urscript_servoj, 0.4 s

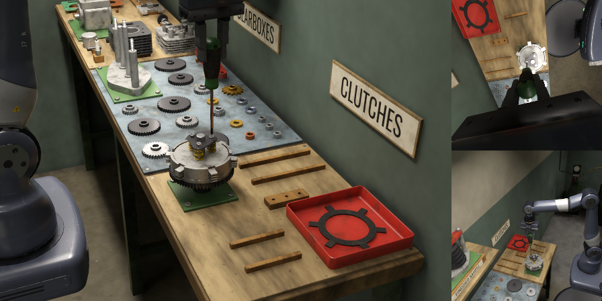R joints -13 18 78 0 84 97, 465 95 310, -1 -1 -100, -99 -10 1, 31. Torso joints 478. Base. Camera 83 -880 715, 33 79 -51, 92 -39 0
servoj([-0.2308, 0.3220, 1.3590, -0.0049, 1.4692, 1.6982])
rq_move(183)
set_torso([0.478])
set_base([0.000, 0.000, 0.0000])

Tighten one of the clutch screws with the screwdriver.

servoj([-0.2281, 0.3294, 1.3507, -0.0007, 1.4699, 0.7454])
rq_move(206)
